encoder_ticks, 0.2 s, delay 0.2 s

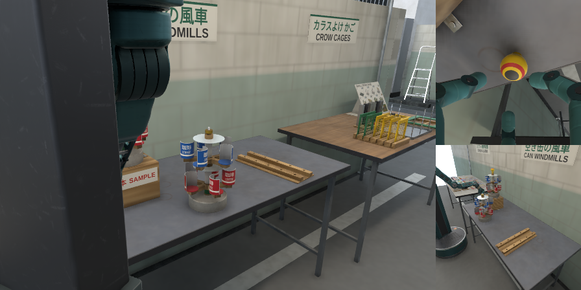R joints -65 33 59 -31 -58 -100, 352 526 87, -1 39 -92, -100 -3 0, 60, tips 0 -39 152, 33 19 152, -33 19 152. Torso joints 696. Base. Camera -356 -364 643, 86 40 -32, 43 -90 2
1312,2423,2724,1698,1391,908,60,0,-39,152,33,19,152,-33,19,152,696,0,0,2048

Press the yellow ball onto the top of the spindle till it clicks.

1313,2419,2719,1694,1414,929,60,0,-39,152,33,19,152,-33,19,152,696,0,0,2048
